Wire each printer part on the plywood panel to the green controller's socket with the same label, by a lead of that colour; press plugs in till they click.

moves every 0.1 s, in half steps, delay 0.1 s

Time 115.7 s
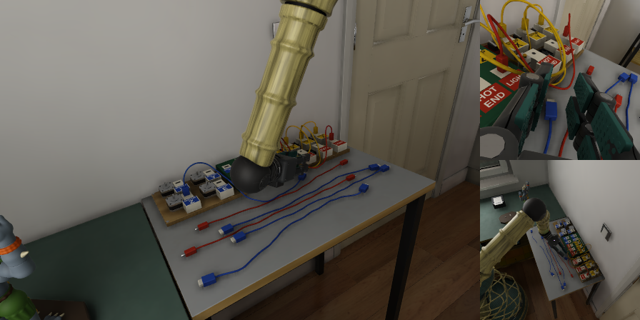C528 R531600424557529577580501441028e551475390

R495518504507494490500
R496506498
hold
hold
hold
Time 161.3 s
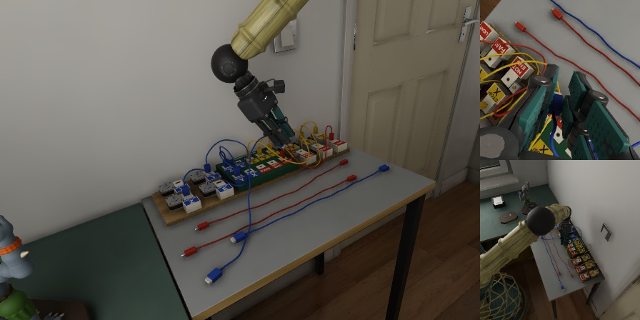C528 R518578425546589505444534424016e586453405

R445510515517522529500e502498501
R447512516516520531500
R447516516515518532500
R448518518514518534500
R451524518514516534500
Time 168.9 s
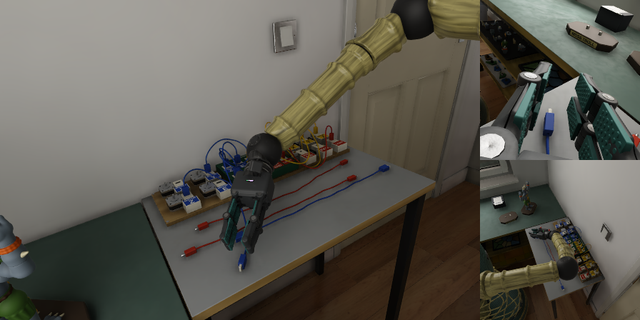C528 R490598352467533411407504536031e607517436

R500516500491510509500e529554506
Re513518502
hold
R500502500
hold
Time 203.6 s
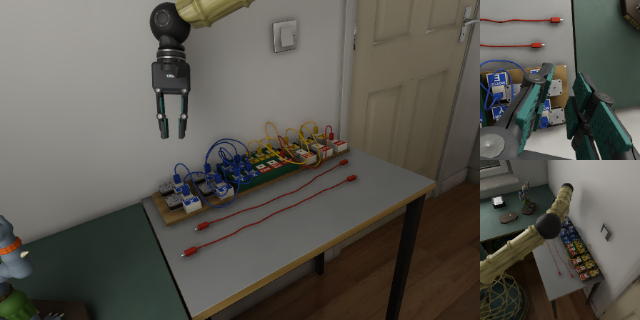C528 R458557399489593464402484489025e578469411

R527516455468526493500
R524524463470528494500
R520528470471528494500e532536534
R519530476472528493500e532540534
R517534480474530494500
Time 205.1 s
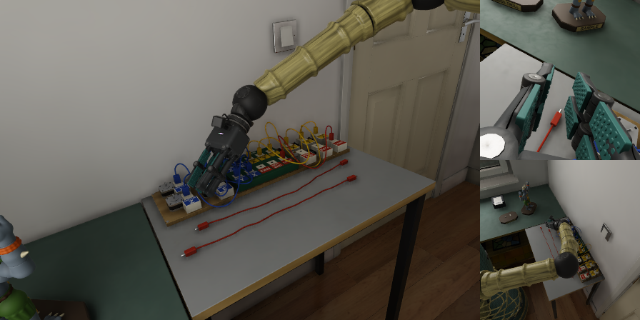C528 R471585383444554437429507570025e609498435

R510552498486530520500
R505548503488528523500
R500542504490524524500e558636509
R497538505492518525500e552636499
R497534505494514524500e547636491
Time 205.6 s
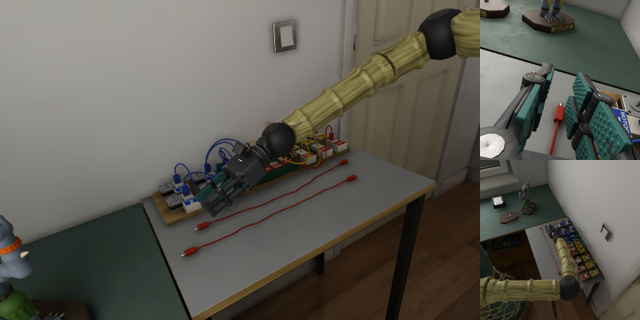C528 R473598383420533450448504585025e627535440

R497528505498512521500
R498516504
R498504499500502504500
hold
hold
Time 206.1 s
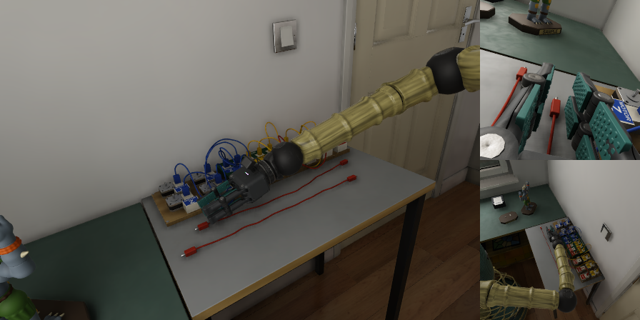C528 R472602384415525454453500588025e633550438

R496506500
R489512499500498500500
R486518497
R486520497500498500500
R492518498
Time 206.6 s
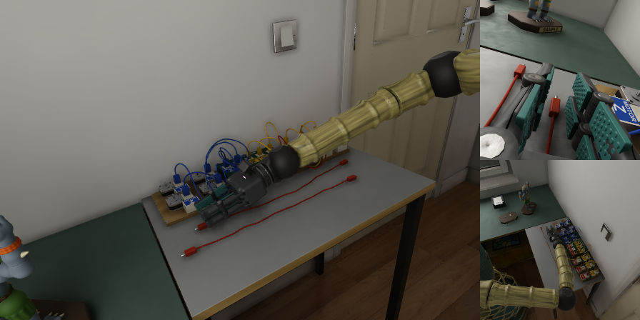C528 R470605383415525453452500588025e630552437

R497512501
hold
hold
hold
R500500500500500500475
hold
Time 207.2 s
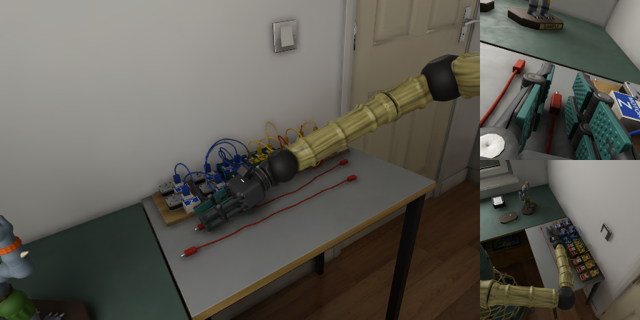C528 R469607384415524453451500587024e629554437

hold
hold
hold
hold
R499492497503496499500
R497476496509492496500
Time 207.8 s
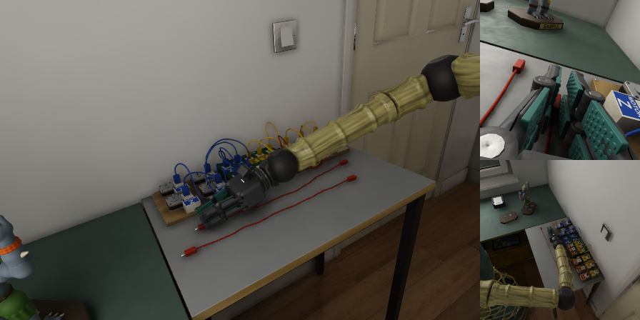C528 R470607384415525453451500587010e629554437

R498460499515484492500
R501452503521478490500e461374514
R504452509524474488500e456364507
R509454513526472489500
R511458514527472491500
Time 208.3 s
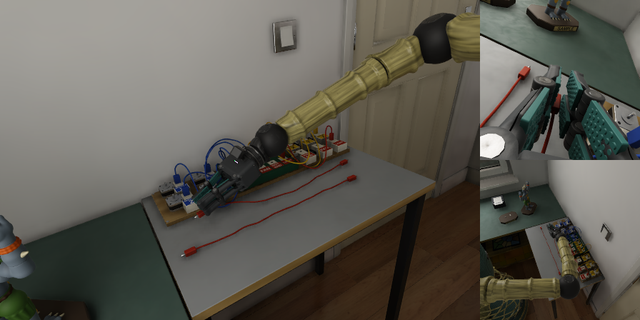C528 R470597385427539444436490577010e622530440

R513460518527472491500
R515462519528472494500
R516464517528472494500
R516466517527472496500
R517466520527472496500
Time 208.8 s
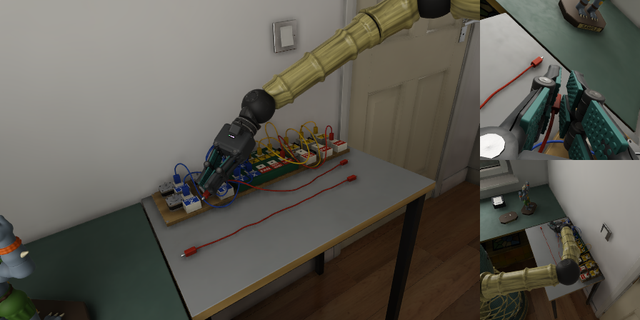C528 R475585390446558439418477552010e613499436

R520470522528472498500
R523474521528474498500
R526478520527474500500
R527482523527474500500e499456488
R528486523527474500500e501460489
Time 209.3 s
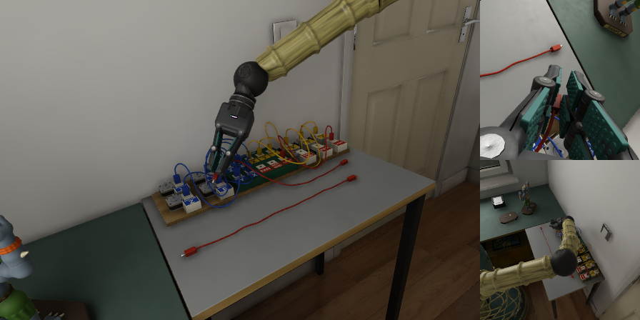C528 R481579396460573444408468523010e612484432

R530488524529474501500e500458487
R533490523529474501500e505456485
R536494525530474499500e510456485
R538498526530476499500
R539500529530476502500
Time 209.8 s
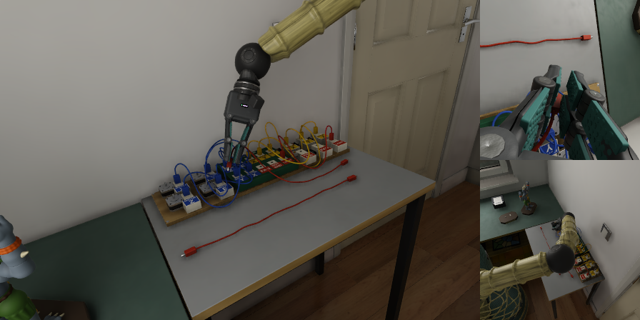C528 R489577402470585456407464495010e614475429

R543502531530478502500
R545506530531480500500
R544508532534480499500e509448478
R546510533535482498500e505446473
R547514535536484496500e498440465
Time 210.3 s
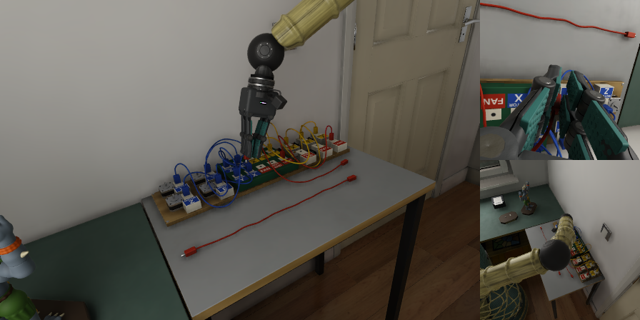C528 R502579411476595479411470464010e618460423

R546518537536486496500e486436457
R542524537537490494500e465434449
R536530539539494490500e441434439
R522546540535498489500
R499566542530502489500
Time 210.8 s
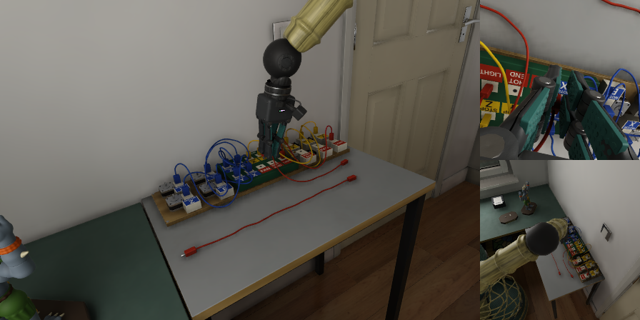C528 R513587422483598509414490450010e607445410

R484564544523504489500
R476538542514504494500
R480514530e471518499
R490502515e494512504
R496500503502500501500e497504501
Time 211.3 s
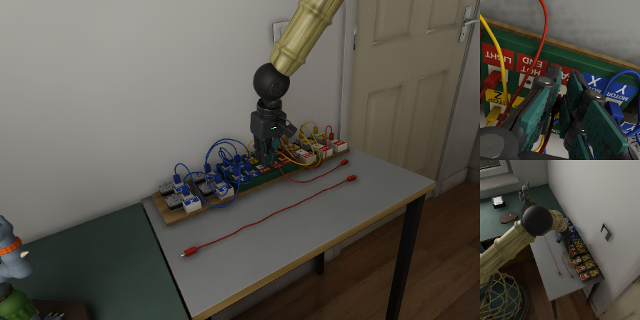C528 R509596431488597521413500451010e592447405

Re498500499
hold
hold
R500508500
R500516500
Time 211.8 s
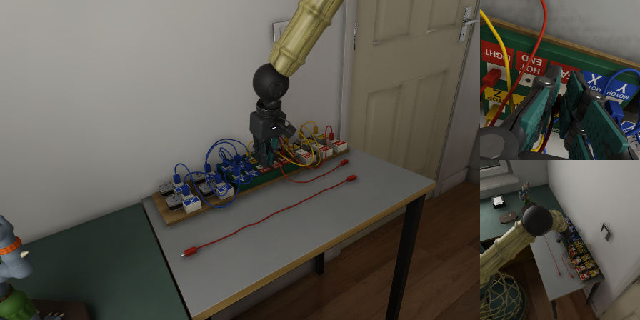C528 R509596431488597521413500451010e591447405

R500524500498500499500
R500526500
R500530500497500496500
R500530500496500495500
R500526500
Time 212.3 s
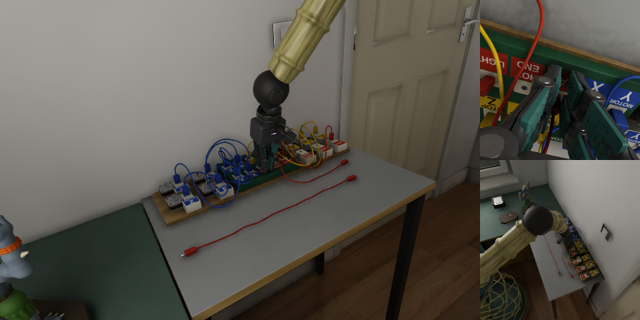C528 R509600431489597521413500451011e588450405

R500522500
R500510500498500499500
R500502500
R500500500500500500500
hold
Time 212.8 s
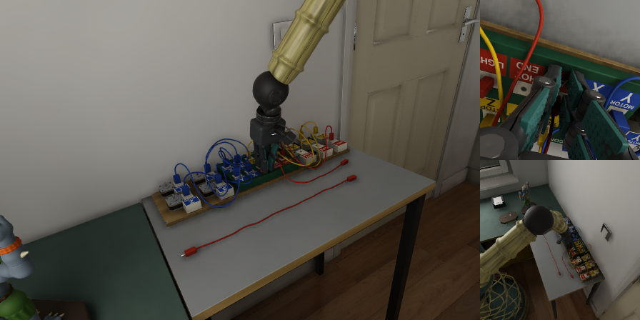C528 R509601431488597521413500451010e588450405

hold
R500500500500500500512
hold
hold
hold
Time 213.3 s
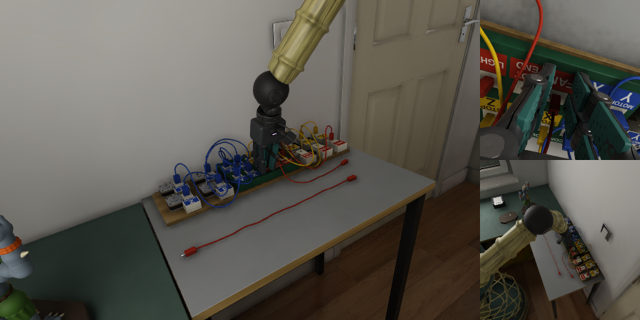C528 R509600431488597521413500451023e588450404

R500496500499500497500
R502476496497496492500e524500514
R503450495496492487500e538494517
R506422492493488478500e543488513
R507404490492482471500e539484507
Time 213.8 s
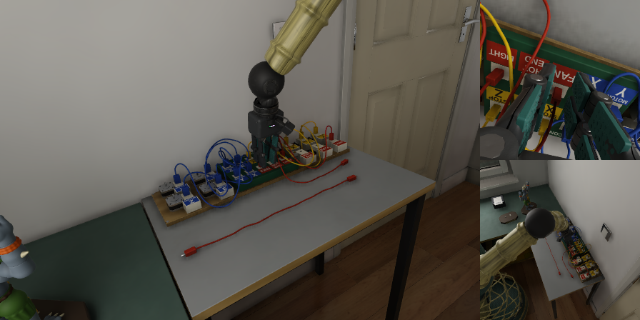C528 R510591430497598518416507447023e595448407

R508404488489480468500e527484500
R510414485489480470500e513486496
R512432481489478470500e501492494
R513446480489476470500e490496493
R514464476488476471500e483502494
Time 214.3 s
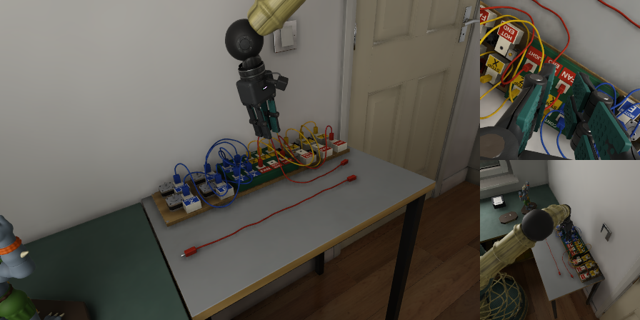C528 R512571426519598511430521432023e599445407

R515476474489476472500e480504494
R520490474489474472500
R523498478489474474500
R529506488488474476500
R536508496488474476500
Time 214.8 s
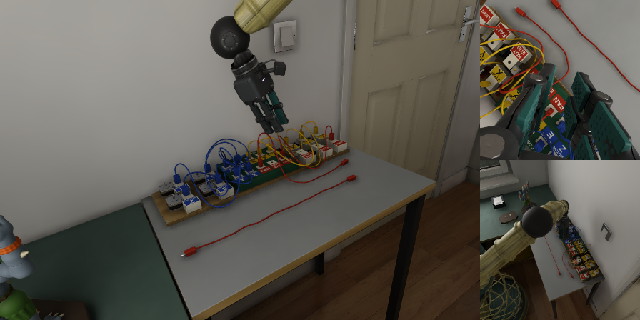C528 R518567420541591508457527414023e594447405

R539512502489474474500
R542516506489474474500
R544518511489472477500e496520512
R548520516489472477500e500518513
R554522518489472477500e499516511
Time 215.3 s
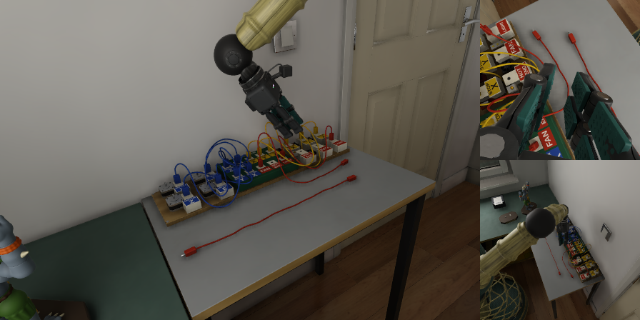C528 R530571423558581511486523404023e592451408

R554524521491470478500e499514511
R555526524491470478500e502514510
R557526525491472478500e500514509
R560528524494472477500e498514508
R560530524494470477500
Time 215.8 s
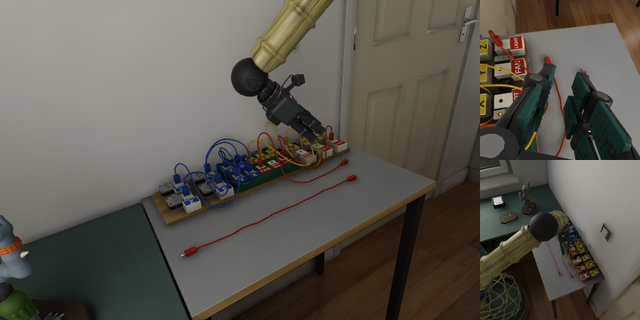C528 R545578429569569522517515403023e592455410

R560532524497470476500
R560532524497472476500e489514504
R555534524499472475500e485518503
R551538524502472474500e473522500
R543540522505472473500e460528495
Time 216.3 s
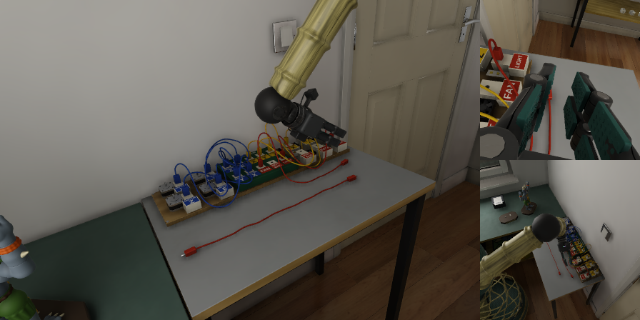C528 R561588436575553540544505410023e588459411

R533544519507474472500e446538491
R517548515512478472500e431550485
R504550513514480473500e423562483
R496544512514484478500
R495534506511490483500
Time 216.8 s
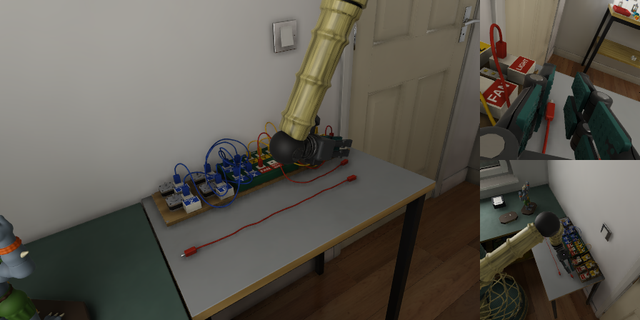C528 R566600440575529559561500421023e571473408

R496518503507496490500
R498504499504498497500
R500498500
hold
R502502501
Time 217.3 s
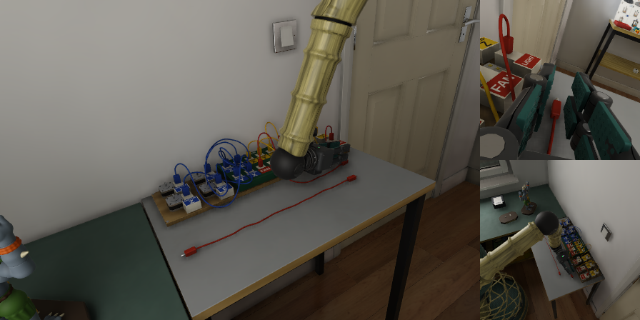C528 R565602441575524561563500422023e567476407

R506506501
R511510501
R513516502
R513520502e503518511
R508518502
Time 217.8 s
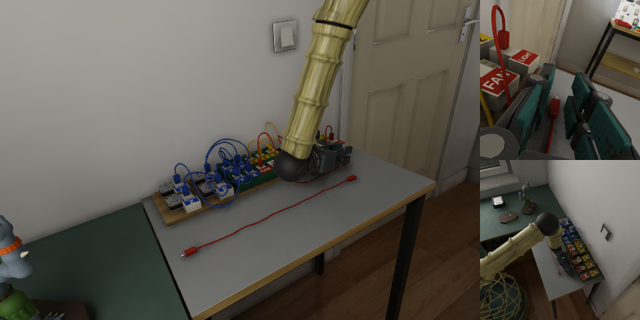C528 R567605441575524561563500422023e567478407

R503514499
hold
hold
hold
hold
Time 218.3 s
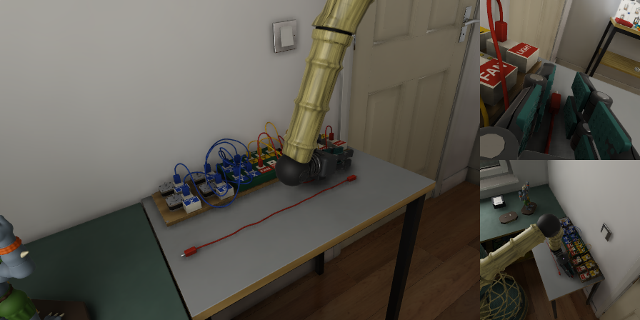C528 R568607441575524561563500423023e567481408

R500500500500500500477
hold
hold
hold
hold
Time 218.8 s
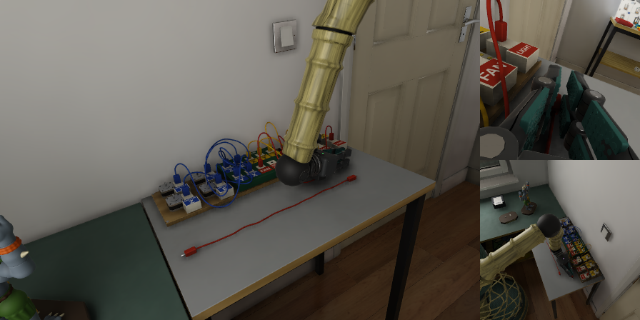C528 R568607441575524561563500422010e567481409

hold
R500490500499502502500
R502474501498506508500
R504464502498512517500
R504462502497516523500e560450519
R504468505497522528500
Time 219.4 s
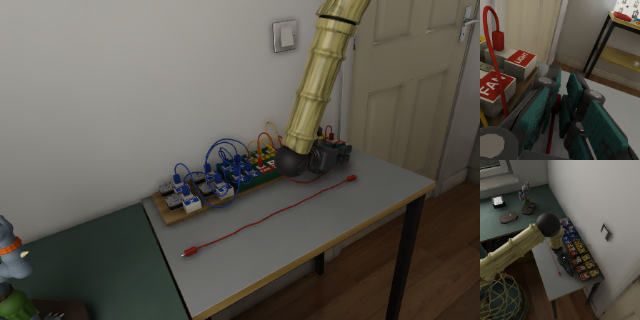C528 R568602441576531557558504419010e575472410

R503476504498524530500
R503482504501524530500
R502486501503524529500
R502488501503526529500e559482521
R502488501503526529500e562482520
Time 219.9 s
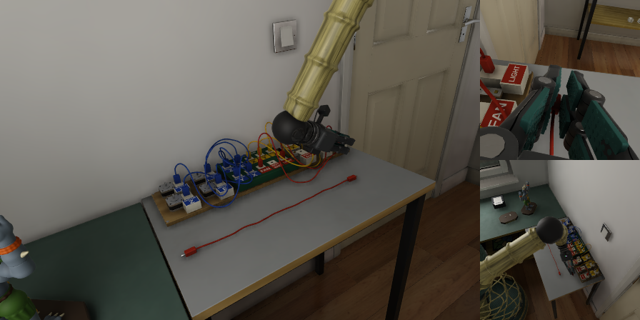C528 R569597442576550542539516409010e588465414

R502488501506526528500e557482516
R501490498507528526500
R501492498507528526500
R500492500509526527500
R501492498509526527500
